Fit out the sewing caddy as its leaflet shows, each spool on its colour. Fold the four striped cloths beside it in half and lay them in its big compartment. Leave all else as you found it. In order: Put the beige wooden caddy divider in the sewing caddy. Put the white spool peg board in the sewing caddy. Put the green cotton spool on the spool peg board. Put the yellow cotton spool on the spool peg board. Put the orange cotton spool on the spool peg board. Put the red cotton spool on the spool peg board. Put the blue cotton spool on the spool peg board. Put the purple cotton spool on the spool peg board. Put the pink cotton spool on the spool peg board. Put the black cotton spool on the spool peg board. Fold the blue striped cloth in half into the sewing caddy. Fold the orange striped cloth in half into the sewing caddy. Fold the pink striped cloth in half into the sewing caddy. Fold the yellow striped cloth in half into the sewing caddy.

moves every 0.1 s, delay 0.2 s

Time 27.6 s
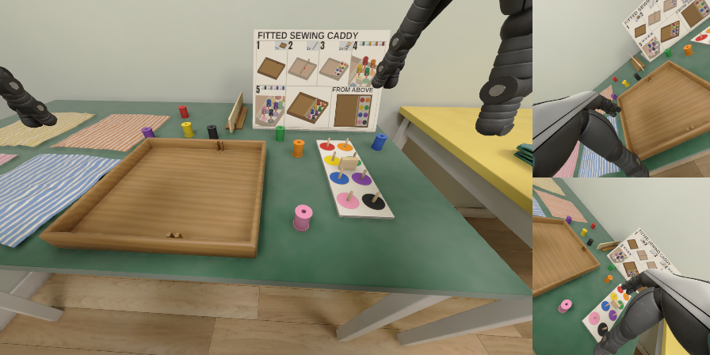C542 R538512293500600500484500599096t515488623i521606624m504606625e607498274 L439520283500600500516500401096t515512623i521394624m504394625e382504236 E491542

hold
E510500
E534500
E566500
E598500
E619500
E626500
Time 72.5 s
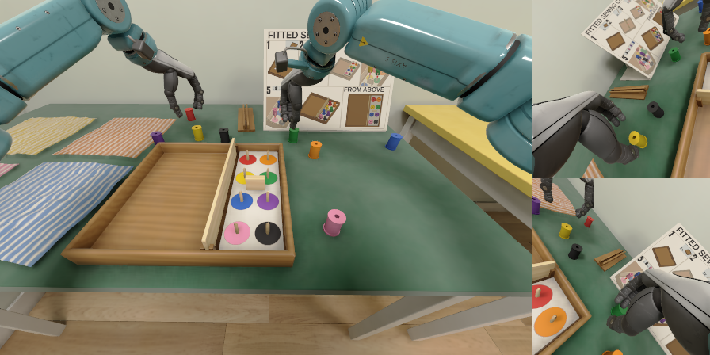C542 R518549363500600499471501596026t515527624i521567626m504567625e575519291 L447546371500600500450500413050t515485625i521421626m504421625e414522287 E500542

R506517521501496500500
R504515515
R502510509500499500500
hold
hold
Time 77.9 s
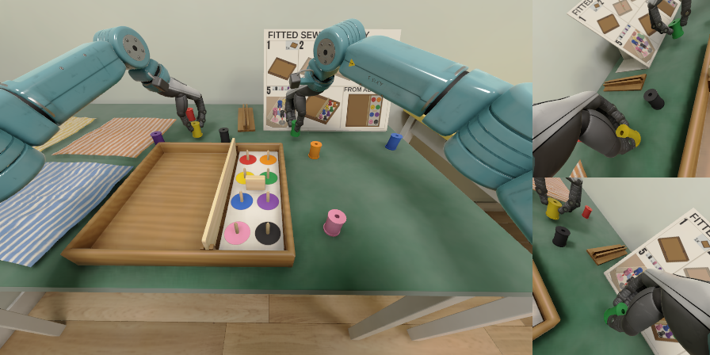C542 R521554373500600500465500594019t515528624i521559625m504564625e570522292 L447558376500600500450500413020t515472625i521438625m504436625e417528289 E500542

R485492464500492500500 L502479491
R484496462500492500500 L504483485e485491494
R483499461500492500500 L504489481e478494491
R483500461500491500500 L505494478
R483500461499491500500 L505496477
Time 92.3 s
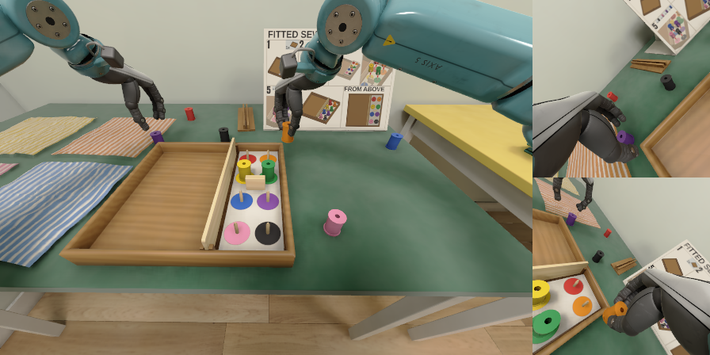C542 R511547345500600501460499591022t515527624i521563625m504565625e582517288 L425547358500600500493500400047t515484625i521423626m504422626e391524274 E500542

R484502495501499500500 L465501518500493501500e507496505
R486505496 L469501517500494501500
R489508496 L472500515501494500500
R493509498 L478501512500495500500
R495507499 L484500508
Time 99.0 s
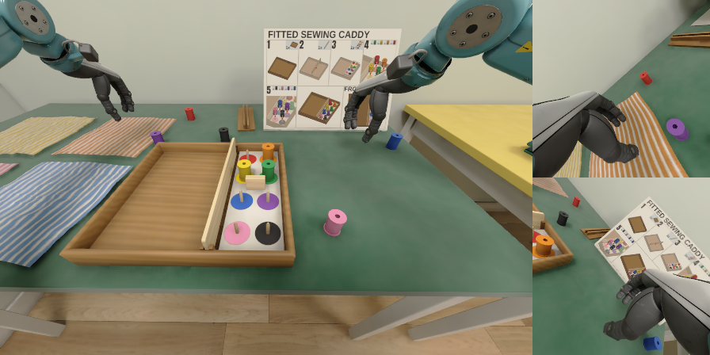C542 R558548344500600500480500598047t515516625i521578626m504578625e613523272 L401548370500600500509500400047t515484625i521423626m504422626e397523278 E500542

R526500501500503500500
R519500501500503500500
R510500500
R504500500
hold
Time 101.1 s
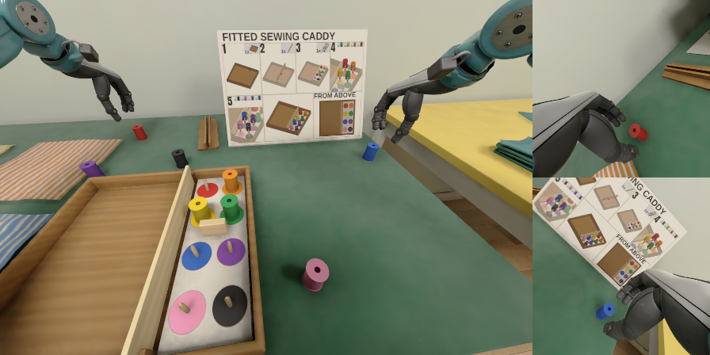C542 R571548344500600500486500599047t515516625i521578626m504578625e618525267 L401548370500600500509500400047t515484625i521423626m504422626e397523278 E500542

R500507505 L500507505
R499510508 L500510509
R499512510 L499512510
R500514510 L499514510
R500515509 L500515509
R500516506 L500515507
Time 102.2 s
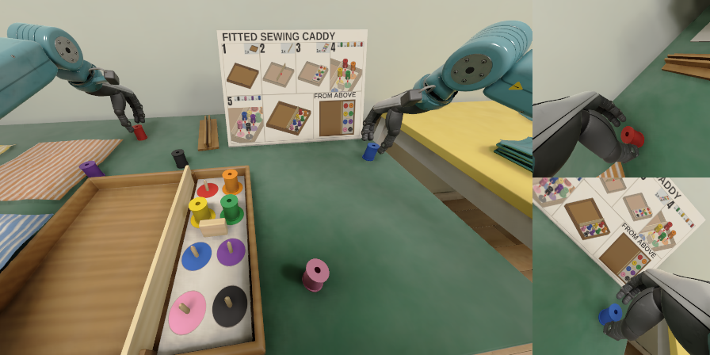C542 R571561350500600500486500599047t515516625i521578626m504578625e617530270 L401561377500600500509500400047t515484625i521423626m504422626e401529282 E500542

R500504500 L500504500
hold
hold
L500500500500501500500
R500500500
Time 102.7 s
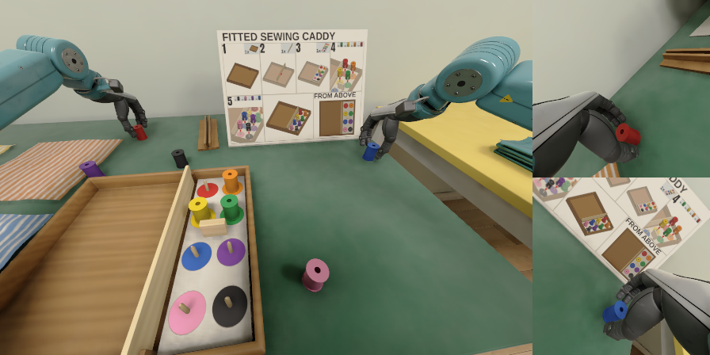C542 R571563350500600500486500599047t515516625i521578626m504578625e617531269 L401563377500600500509500400047t515484625i521423626m504422626e401530282 E500542

hold
hold
Rt500507500i500494500m500495500 Lt500493500i500507500m500506500
hold
Ri500494500m500495500
Rt500506500i500494500m500495500 Lt500495500i500507500m500506500
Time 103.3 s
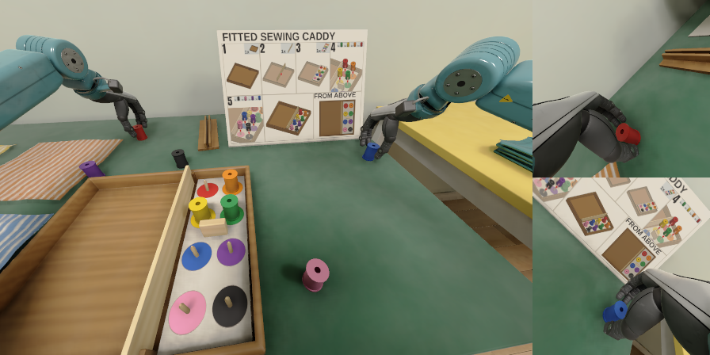C542 R571563350500600500486500599039t515520625i521574626m504574625e617531269 L401563377500600500508500400038t515480625i521428626m504426626e401530282 E500542

Rt500505500i500494500m500495500 Lt500495500i500507500m500506500
Rt500505500i500494500m500495500 Li500507500m500506500
Rt500505500i500494500m500495500 Lt500495500i500507500m500506500
Rt500506500i500494500m500495500 Lt500499500i500502500m500506500
Rt500501500i500498500m500495500 Li500502499m500506500
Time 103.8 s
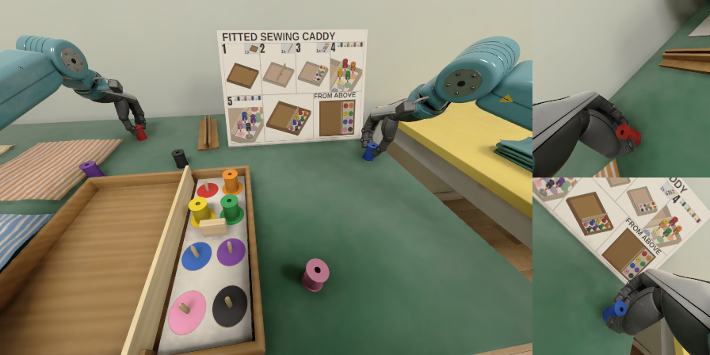C542 R571563350500600500486500599025t515527625i521566626m504567626e617531269 L401563377500600500508500400025t515474625i521436626m504434626e401530282 E500542

Rt500504499i499497499m500499500 Lm500503500
Rt501509497i499494498m500498499 Lt501492498i500507498m500501499
Rt501514496i499492497m500498498 Lt501487497i500509498m500501498
Rt501514496i500491497m500496498 Lm500502498
hold
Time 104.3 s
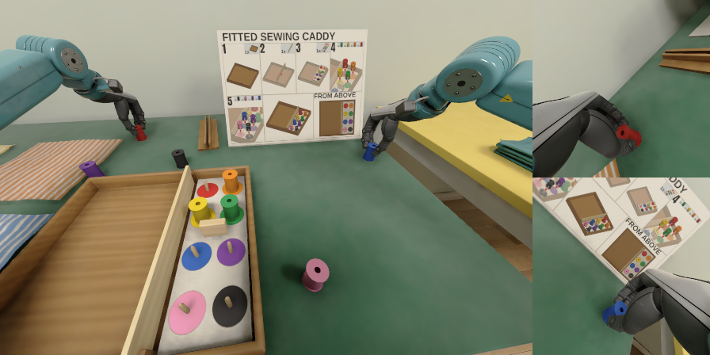C542 R571563350500600500486500599022t515528625i521564626m504566626e617531269 L401563377500600500508500400023t515475625i521437626m504437626e401530282 E500542

hold
Rt501509498i499494499m500497499 Li499509497
hold
hold
R500492500i500493498 L500491500t501488497
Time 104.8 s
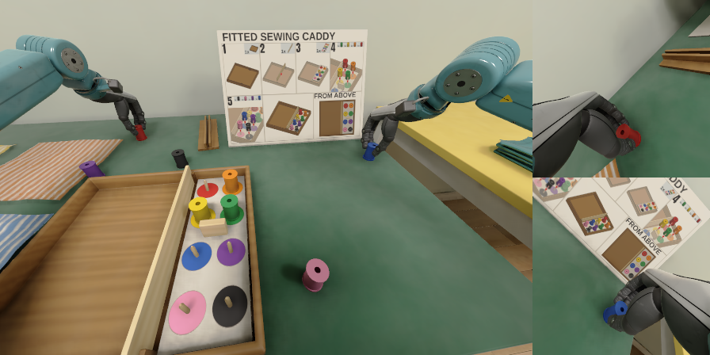C542 R571563350500600500486500599022t515528624i521564626m504566625e617531269 L401563377500600500508500400022t515474625i521438626m504437625e401530282 E500542

R500483500 L500481500m501503499
R498473499 L504471498500501500500t502487497
R494469497500498500500 L510468495500503500500i500510497
R484472493500495500500 L519473490500508500500
R476479490500493500500 L527481485500511500500e488492491
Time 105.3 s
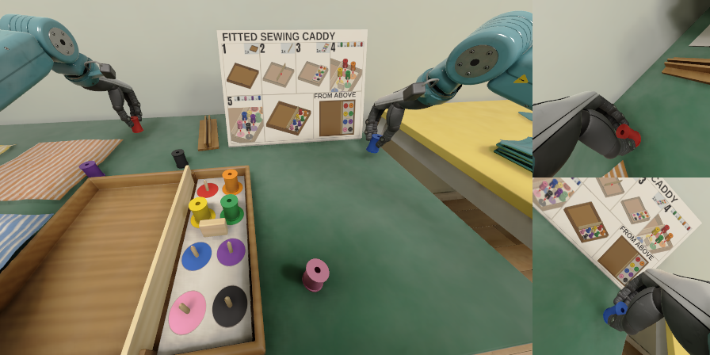C542 R569554350500600500485500599020t515529624i522563625m504566625e616527270 L403553376500600500506500400022t515474625i521437626m504437625e403525283 E500542

R470485488500492500500 L532486483500513500500t502486497
R470487487500491500500e493490504 L532489482500513500500
R477491489500493500500 L526491486500510500500i499511497m500504499
R485494493500495500500 L517494491499506500500
R492498497 L509497496499503499500
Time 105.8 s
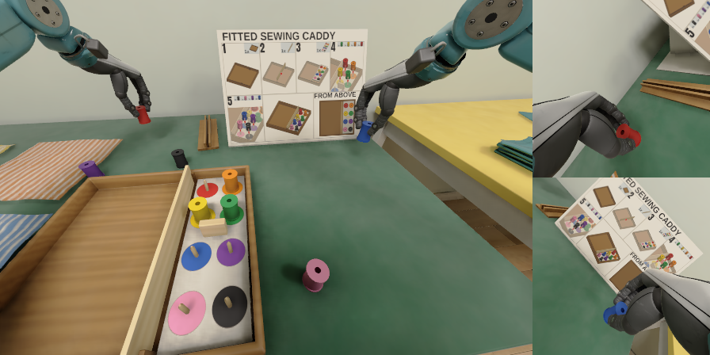C542 R556545344500600500472500596020t515529624i522563625m504566625e612522273 L418545368499600501486500401021t515473625i522438626m504437625e398522278 E500542

L503499499500502499500
hold
hold
hold
B495500503
B483501512
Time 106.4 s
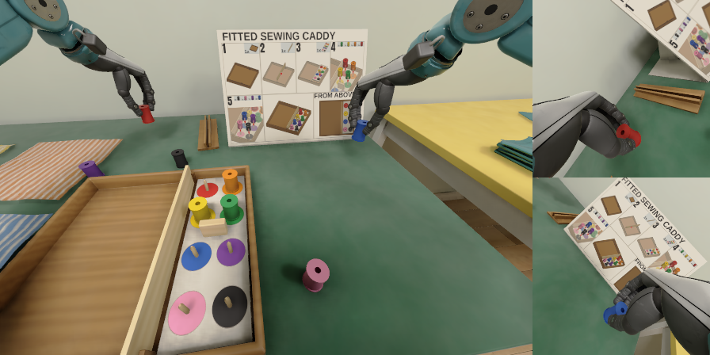C542 R554544343500600500469500595020t515529624i522563625m504566625e611521273 L420544367500600500482500402021t515474625i522438626m504437625e398522278 E500542

B468502523
B456503531
B452503534
B455502531
B466501524
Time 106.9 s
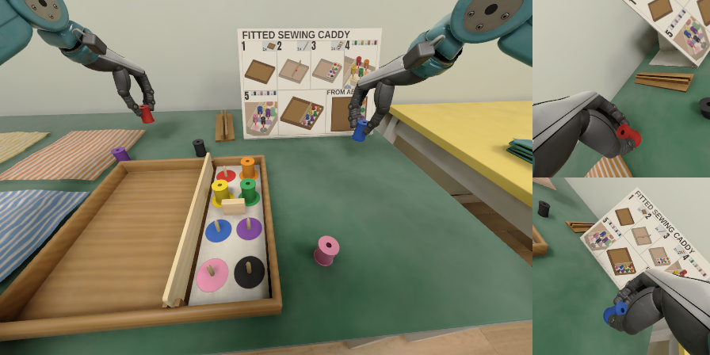C542 R554544343500600500470500595020t515529624i522563625m504566625e610521272 L420544367500600500482500402021t515474625i522438626m504437625e396522274 E500542

L501501501 B483501513
hold
hold
Rt502509498m501496499
R500498499
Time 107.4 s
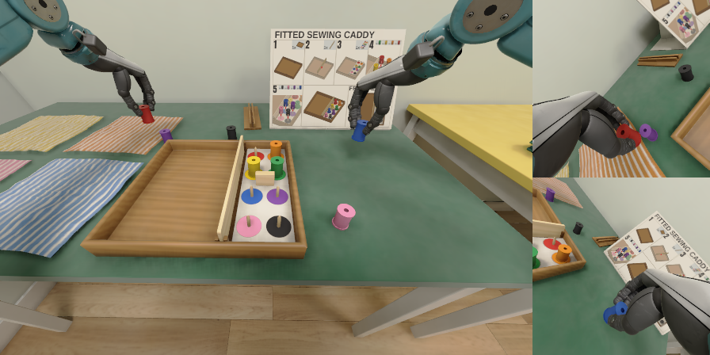C542 R554544343500600500470500595020t515529624i522563625m504566625e611522273 L420544367500600500482500402021t515474625i522438626m504438625e398522278 E500542

Lt503485497m500503499
hold
hold
hold
hold
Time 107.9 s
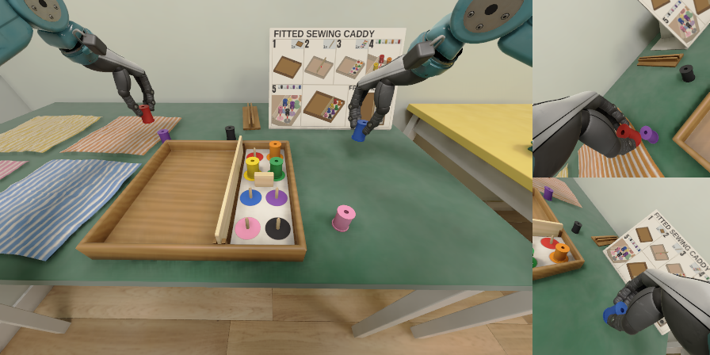C542 R554544343500600500470500595020t516529624i522563625m504565625e611521273 L420544367500600500482500402021t515474625i522438626m504437625e398522278 E500542

L508500498500501500500
L518500495500502500500
L528500492500504500500
L534500490500505500500
L536500490500505499500
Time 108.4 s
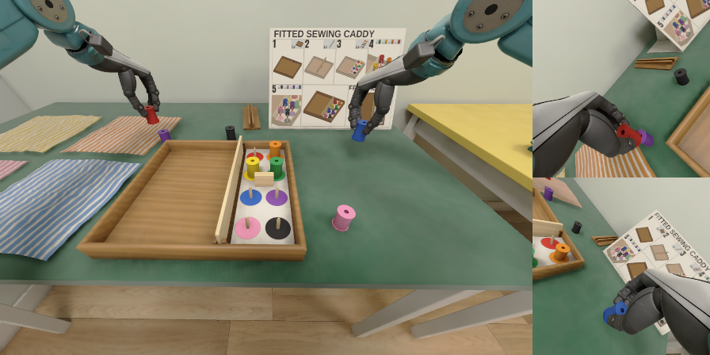C542 R554544343500600500470500595020t516529624i522563625m504565625e611521273 L427544365500600500479500402021t516473625i522438626m504437625e398523278 E500542

L537500490500505499500
L537501490500505499500e507497505
L537501489499505500500e508496504
L537500489499506500500e510496505
L537500490500506499500
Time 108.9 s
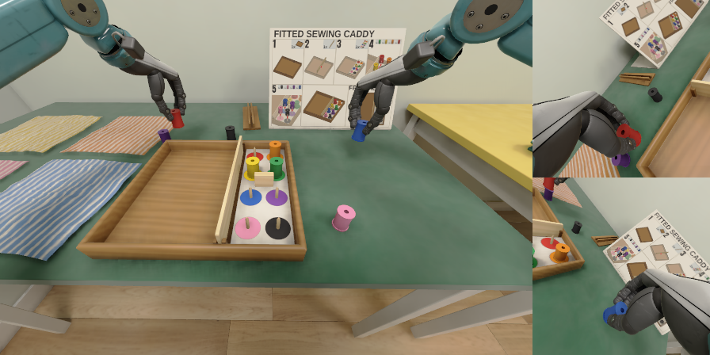C542 R554544343500600500470500595020t516529624i522563625m504565625e611521273 L446544359501600500470500405021t516473625i522438626m504437625e401522280 E500542

L537500490500505499500
L537501490500505500500
L537500490500505500500
L537500490500505499500
L537500490500505499500
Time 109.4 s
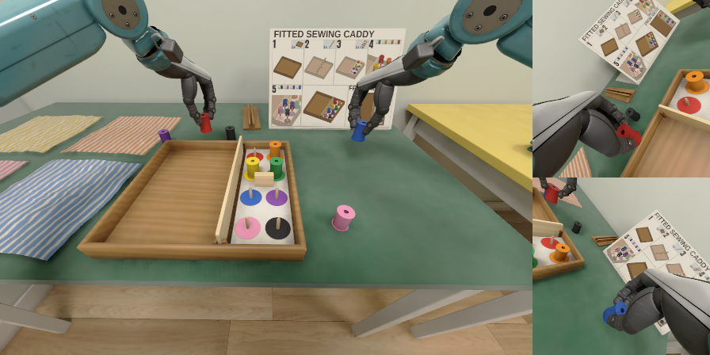C542 R554544343500600500470500595020t516529624i522563625m504565625e611522273 L466545354501600500461500408021t516473625i522438626m504437625e407521284 E500542

L537500490500505499500e517494506
L537500489500505500500
L536501489500505500500
L531505490500504500500
L524509491500503499500
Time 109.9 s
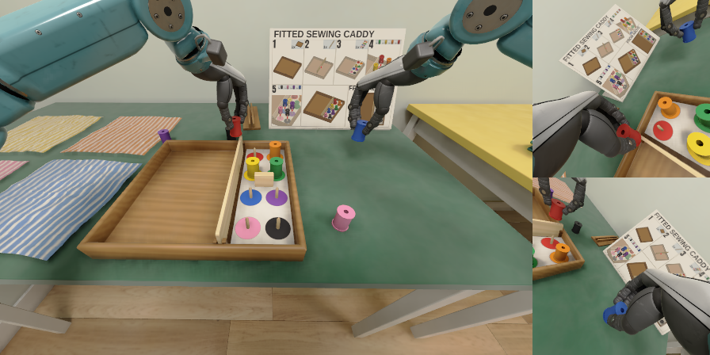C542 R554544343500600500470500595020t516529624i522563625m504565625e611522273 L486545349501600500453500412021t516473625i522438626m504437625e417519288 E500542

L516512492
L509512493
L504507496
hold
L500500500
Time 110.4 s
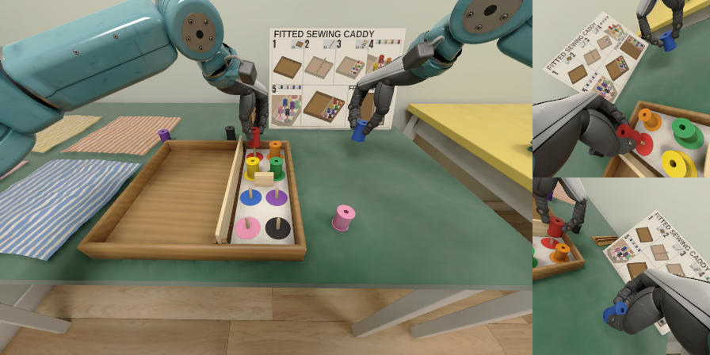C542 R554544343500600500470500595020t516529624i522563625m504565625e611522273 L494550345502600500450501413021t516473625i522438626m504437625e420522289 E500542

hold
Rt500509498m500496498
L499500500t501485496
L499501500
L499502500499500500500
L499502501
L500502501
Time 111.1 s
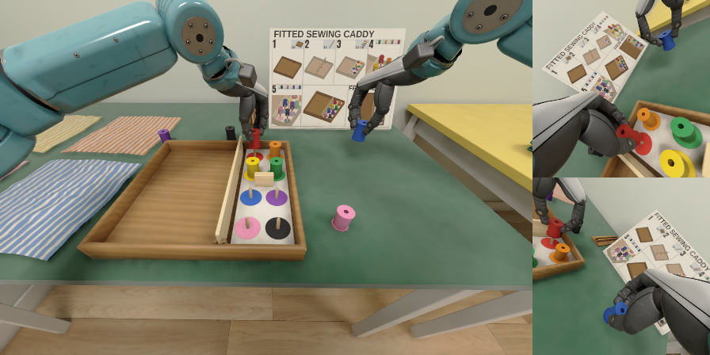C542 R554544343500600500470500595020t515529624i522562625m504565625e611522273 L494550345502600499450500413021t515473625i522437626m504437625e419522289 E500542

L501503500
L500505499
L500506500
L500506500
L500507500
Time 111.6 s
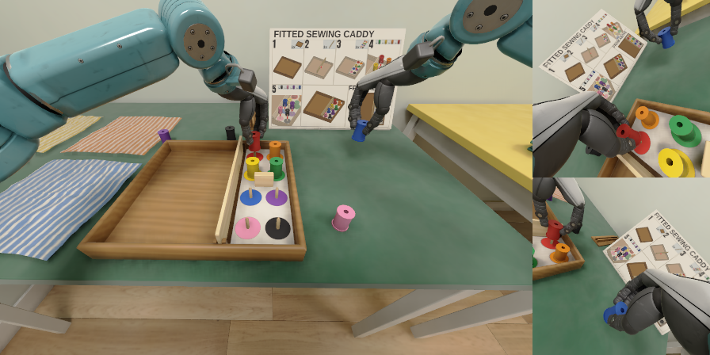C542 R554544343500600500470500595020t515529624i522562625m504565625e611522273 L494553345502600499450500413021t515473625i522437626m504437625e419523289 E500542

L500508500
L500509500
L500508500
L499507500
L499505500
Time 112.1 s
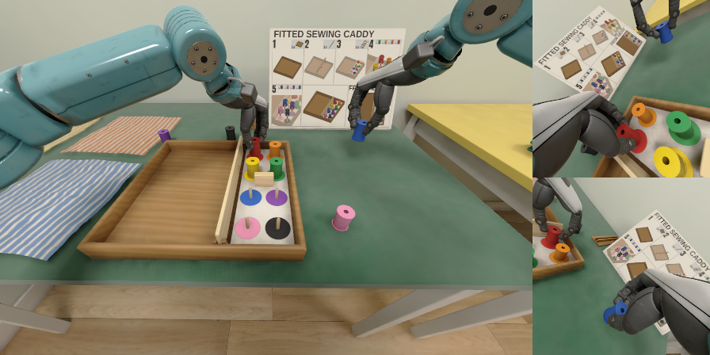C542 R554544343500600500470500595020t515529624i522562625m504565625e611522273 L494557345502600499450500413021t515473625i522437626m504437625e418525289 E500542

L500504500
L500503500
hold
hold
hold
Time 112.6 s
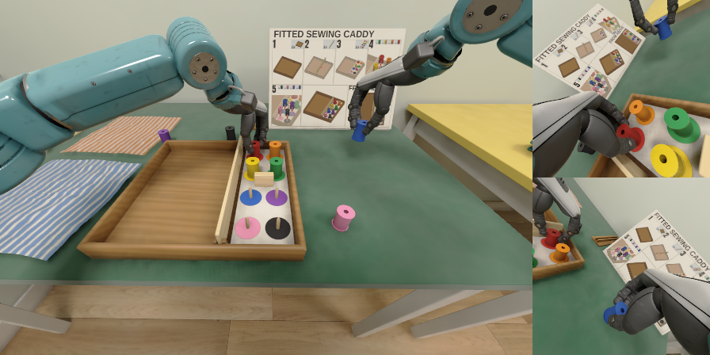C542 R554544343500600500470500595020t515529624i522562625m504565625e611522273 L494559345502600499450500413021t515473625i522437626m504437625e418526290 E500542

Lt501493498i499506498m500502499
Lt499500500i500501500m500501500
Lt500501500i500499500m500499500
Lt500501500i500498500m500498500
Lt500501500i500497500m500497500
Lt500502500i500497500m500497500
Lt500507499i500490499m500492500
Lt501505499m500492500
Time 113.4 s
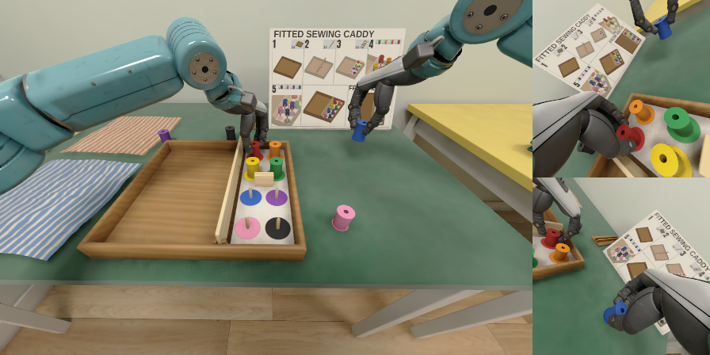C542 R554544343500600500470500595020t515529624i522562625m504565625e611522273 L494559345502600499450500413026t515476625i522435626m504435626e418526290 E500542

Lt501503499i500494499
hold
Lt500499500
hold
hold
hold
